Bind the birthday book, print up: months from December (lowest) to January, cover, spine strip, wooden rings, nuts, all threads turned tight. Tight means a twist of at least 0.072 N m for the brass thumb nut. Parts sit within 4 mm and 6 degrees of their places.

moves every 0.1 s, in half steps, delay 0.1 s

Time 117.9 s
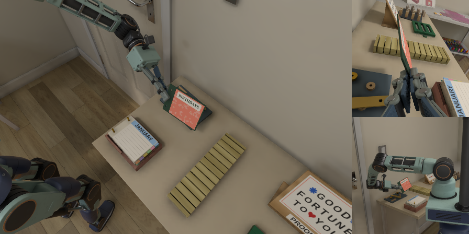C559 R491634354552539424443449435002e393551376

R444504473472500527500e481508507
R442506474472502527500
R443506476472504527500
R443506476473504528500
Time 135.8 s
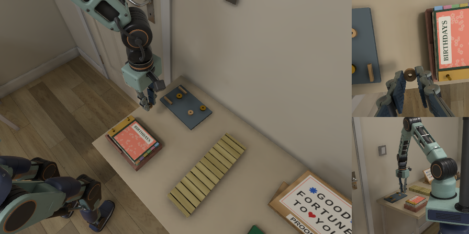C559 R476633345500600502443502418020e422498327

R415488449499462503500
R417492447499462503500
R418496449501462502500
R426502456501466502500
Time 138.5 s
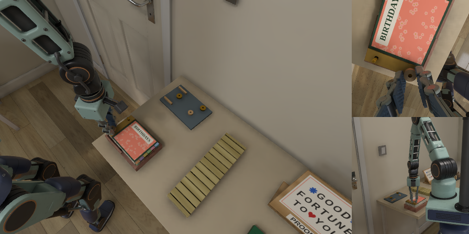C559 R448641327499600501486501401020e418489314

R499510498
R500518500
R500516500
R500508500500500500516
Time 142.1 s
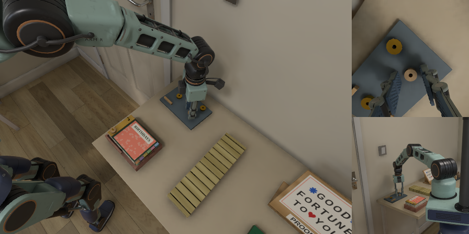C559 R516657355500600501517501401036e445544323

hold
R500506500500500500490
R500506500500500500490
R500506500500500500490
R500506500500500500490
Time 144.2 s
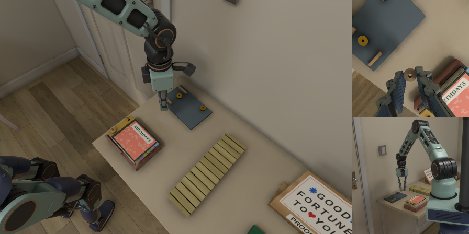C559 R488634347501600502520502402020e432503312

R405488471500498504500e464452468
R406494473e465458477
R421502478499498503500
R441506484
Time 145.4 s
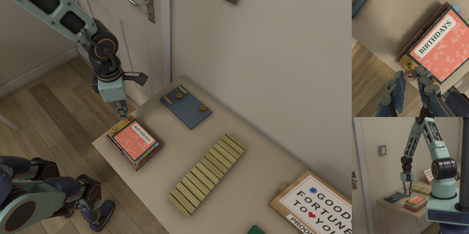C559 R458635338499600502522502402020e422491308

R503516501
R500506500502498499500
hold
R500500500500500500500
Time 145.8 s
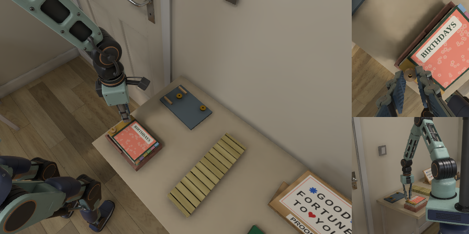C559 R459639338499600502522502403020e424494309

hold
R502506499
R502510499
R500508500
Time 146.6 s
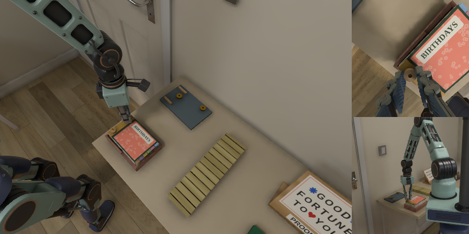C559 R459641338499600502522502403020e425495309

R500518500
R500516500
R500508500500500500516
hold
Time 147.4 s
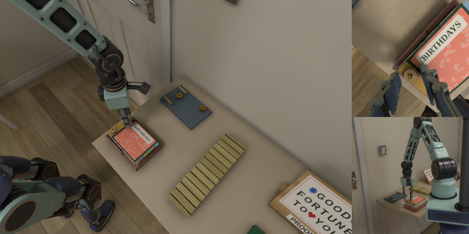C559 R459644338499600502522502403037e427497310

R501456502500502500500
R511452510500514500500
R523462519500528500500
R531482524500536500500
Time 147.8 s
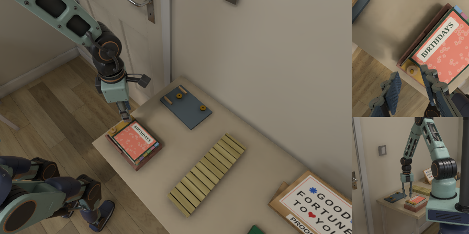C559 R461635340499600502515502401037e423492308

R531498524498536501500
R531506524498536501500
R532506525500538500500
R532504525500538500500
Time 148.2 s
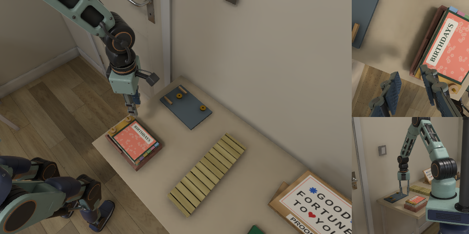C559 R467635345499600502487502401037e424494313

R531504524500538500500
R532506525499538498500
R532506525499538498500
R532504525500538500500
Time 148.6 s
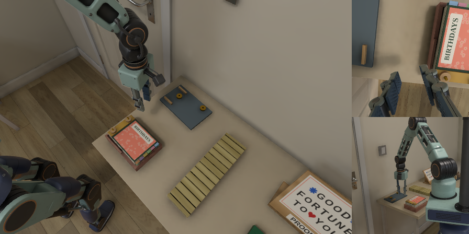C559 R474636350499600501458501409037e426498318

R531504524500536500500
R532504525499538498500
R530506526499538498500e503522531
R532504525500538500500e503524531
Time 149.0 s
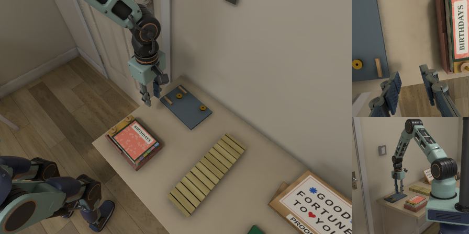C559 R481637356500600501434501425037e427503324

R531504524500536500500
R532504525500536500500
R530506526500538500500
R531506524499538498500
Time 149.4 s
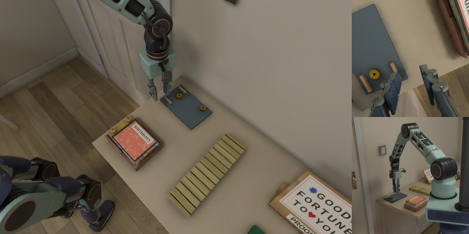C559 R488638362499600501416500446037e429509330

R531506524501536497500
R531510524501536497500
R531516524500538500500
R532524525500538500500
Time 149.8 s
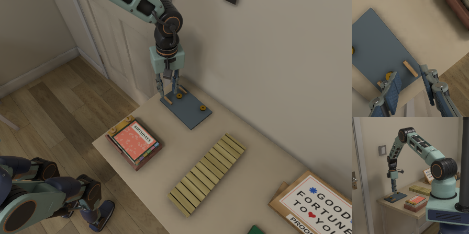C559 R495640367500600501404500473037e430516335

R532532525500536500500
R529536525499536498500
R529534525499536498500
R524528520501530497500
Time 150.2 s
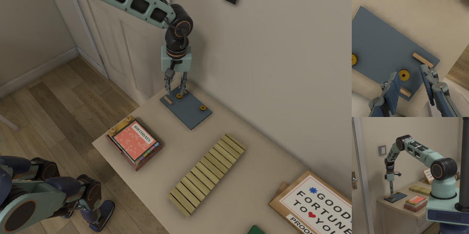C559 R501647372500600500400500501037e433529339

R517520513502520499500
R510510505502510499500
hold
hold
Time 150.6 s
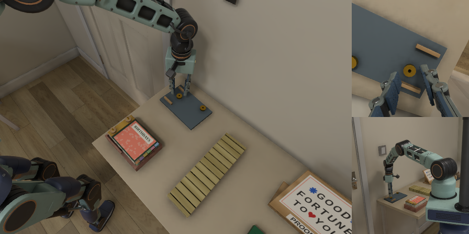C559 R505650375500600501401500514037e435537341

hold
R501514502
R501526502
R501534502
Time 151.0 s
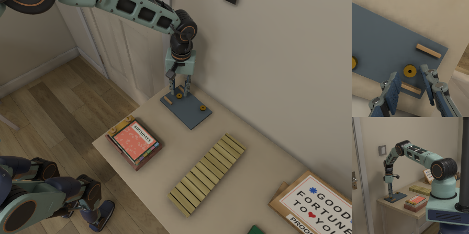C559 R505652375500600501401500514037e435538341

R501528502
R500520500
R500510500
R500504500
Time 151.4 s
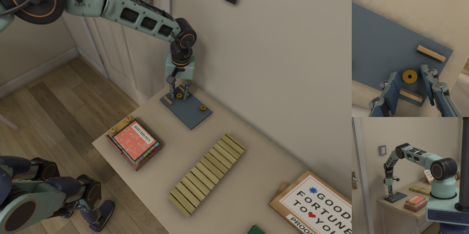C559 R505657375500600501401500514037e436543341

R500504500498500501490
R500504500498500501480
hold
hold
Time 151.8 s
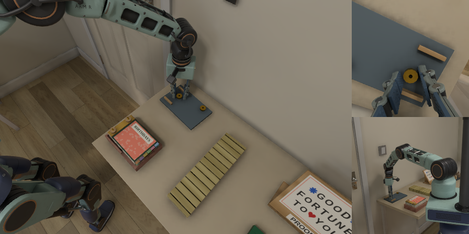C559 R505657375500600500401500514025e436544341

hold
hold
R498498501500498500492
R498480501500494500500
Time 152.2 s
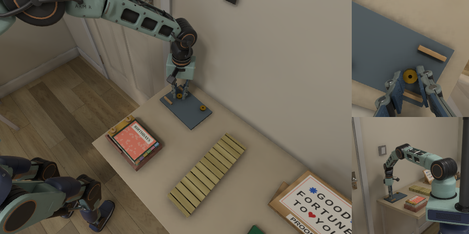C559 R505657375500600500401500513023e436544341

R497456499500488500500
R491430494500478500500
R482420485500470500500
R466430471501466502500
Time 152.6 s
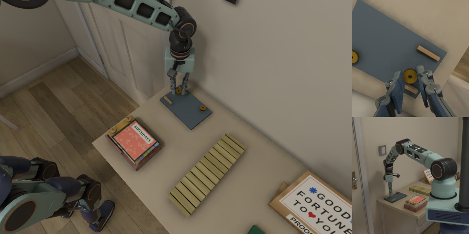C559 R503647374501600501400501501023e435535340

R451450457501466502500
R439468450500466500500
R431478444498464501500
R429486440499464503500
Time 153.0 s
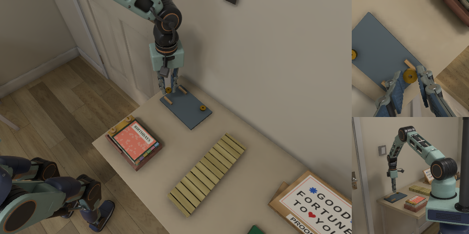C559 R492636365501600502403502474023e429514335

R429488440499464503500
R428486439499464503500
R427486441498464501500e469444465
R428486443498466501500e469450465
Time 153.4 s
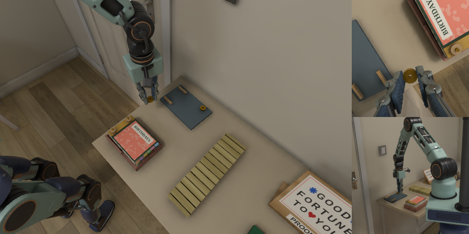C559 R476633351501600502414502449023e423500326

R430486442499466503500e471454459
R428488439501464502500
R429490440501464502500
R431494444501466502500
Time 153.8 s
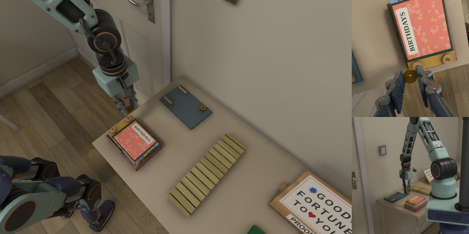C559 R461631338501600502431502428023e416489317

R434500444498468501500
R448506457498474501500
R462508469498474501500
R481504484500452500500
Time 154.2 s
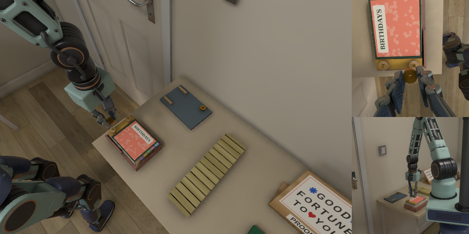C559 R448631328501600502449502414023e412483309

R494500494500426500500
R500500500500414500500
R501502502500418500500
R500500500500448500500
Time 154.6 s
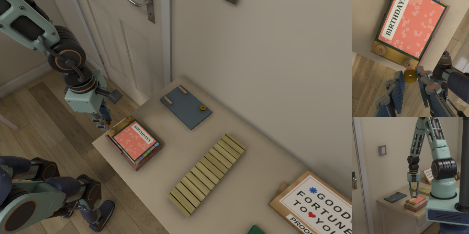C559 R446631326500600502501502400023e413483303

hold
R500500500502498499500
hold
hold
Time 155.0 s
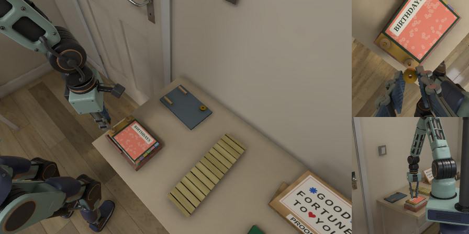C559 R446631326500600502517502401023e414483301

R503516501
R505532501
R508536502
R507532500
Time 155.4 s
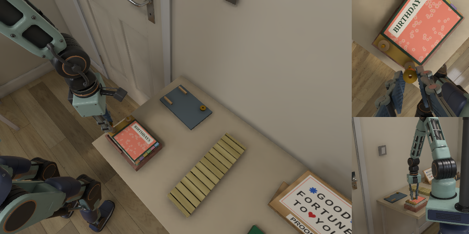C559 R447636327500600502517502401023e416485302

R504520500
hold
hold
hold
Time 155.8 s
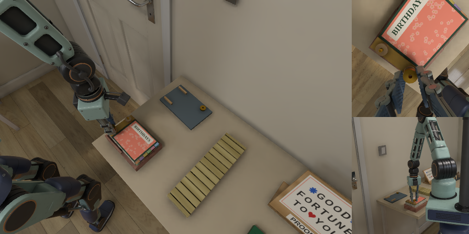C559 R448639327500600502517502401023e420488304

R498500501
R498502501
R500508500
R500512500500508500500
R500510500498546501500
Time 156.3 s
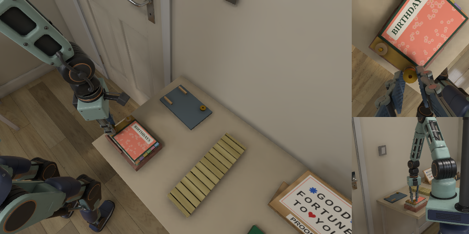C559 R448640327500600502517502401023e420489304

R498504501499586503500
R498502501501606502500e488498535
R499500498500612500500
R500500500498612501500
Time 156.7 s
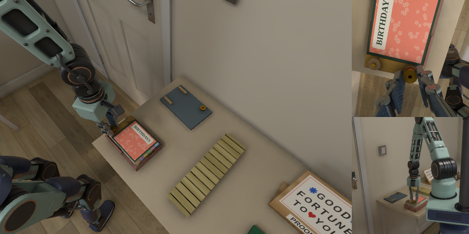C559 R448641327500600502463502407023e419489310

R500500500499610503500
R500500500499610503500
R500500500499608503500
R498500501499608503500
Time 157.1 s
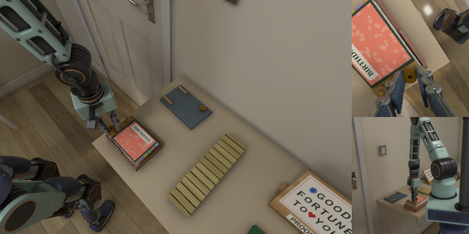C559 R448641327500600502406501466023e417489317

R498500501499610503500
R500500500500612504500
R500500500500608504500e485508537
R500500500499610503500
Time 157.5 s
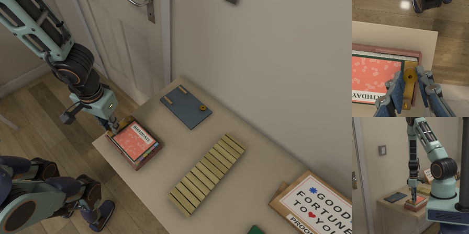C559 R448641327500600502412499547023e414490323

R498500501499610503500
R500500500499610503500
R500500500499608503500
R501500502498610501500
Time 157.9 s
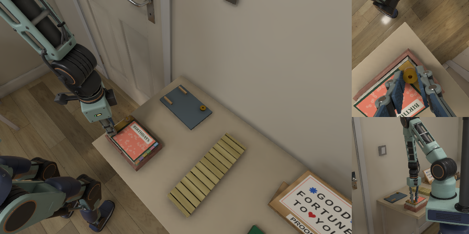C559 R447641327500600502475498597023e410492332

R500500500498610501500
R500500500500610500500e483516541
R500500500501612502500
R500500500499608503500
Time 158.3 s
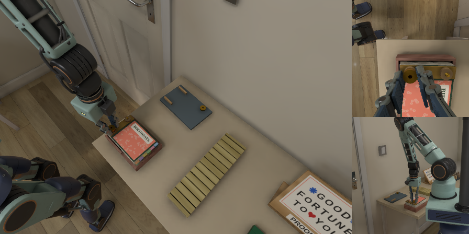C559 R448641327500600502556498583023e407495341

R500500500499608503500
R500500500498610501500
R500500500499610503500
R500500500499610503500
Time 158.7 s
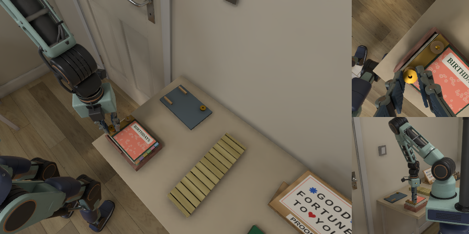C559 R448641327500600502599499514023e403499348

R500500500499610503500
R500500500499610503500e485524530
R500500500501604502500
R500500500501564502500
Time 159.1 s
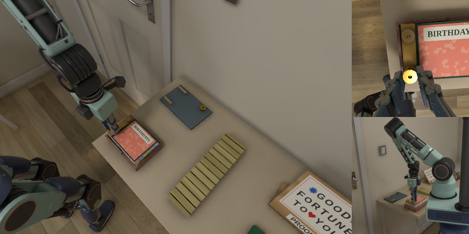C559 R448641327500600502577501436023e400503355

R500500500500522500500
R500500500500504500500
hold
R500500500500500500510
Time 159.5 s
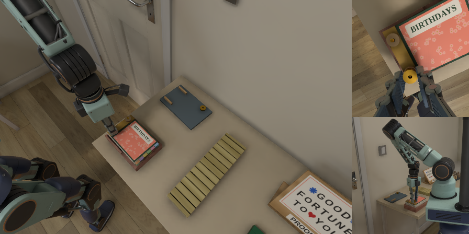C559 R448641327500600502555502417023e399505356

hold
hold
hold
R500500500500492500500
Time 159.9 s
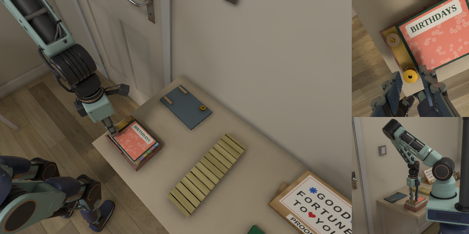C559 R448641327500600502555501417033e399505357

R500500500500454500500
R500500500500412500500e509488483
R500500500501392497500
R500500500501388497500
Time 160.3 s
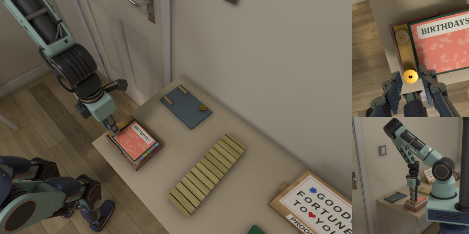C559 R447641327500600502580501440033e400503355

R500500500501388497500
R500500500501390497500e515482475
R499500498499390498500
R500500500499390498500
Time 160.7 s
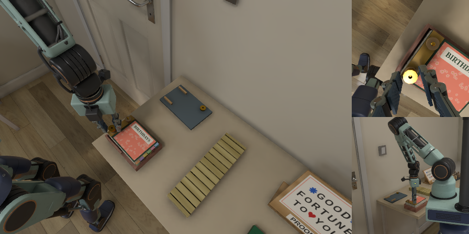C559 R448641327501600502598499519033e403499348

R500500500500390500500
R500500500502390499500
R500500500502390499500
R500500500501388497500
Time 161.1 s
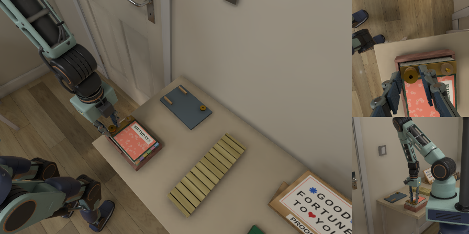C559 R448641327500600502551498586033e407495340

R500500500501388497500
R500500500499392498500
R500500500499390498500
R500500500501392497500
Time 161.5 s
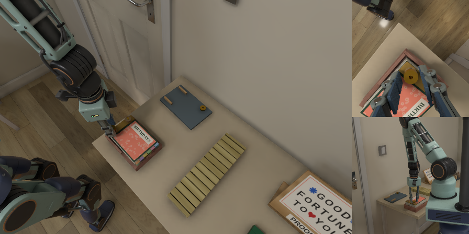C559 R448641327500600502469498595033e411491332

R499500498502390499500e513494467
R499500498500392500500
R500500500499390498500
R500500500501392497500
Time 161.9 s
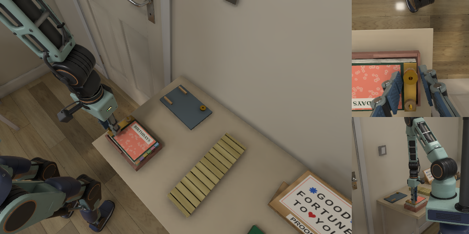C559 R447641327500600502409499541033e414490324

R500500500501392497500
R500500500499392498500
R500500500500390500500
R500500500502390499500
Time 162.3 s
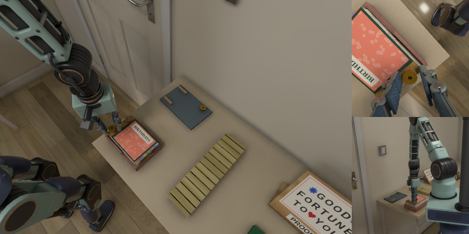C559 R448641327500600502408501460033e417489317

R499500498501390497500
R500500500501390497500
R500500500500392500500e511502475
R502500499500400500500
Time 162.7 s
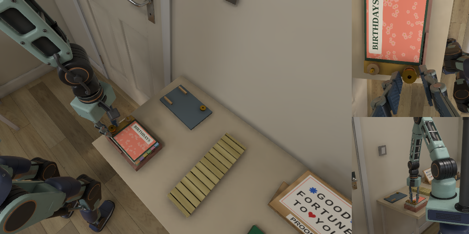C559 R448641327500600502469502405033e419489310

R500500500501436497500
R500500500502478499500
R500500500500498500500
R500502500500502500484
